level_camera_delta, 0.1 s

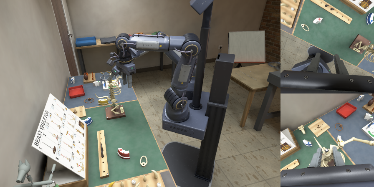R -231 549 1150, -64 74 19, 28 0 96, 28. L -89 456 874, 0 100 0, -60 0 80, 37. Base. Camera 849, -2 51 86, 100 5 0

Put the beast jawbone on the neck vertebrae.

R503496498500500500500 L503510494500503500497
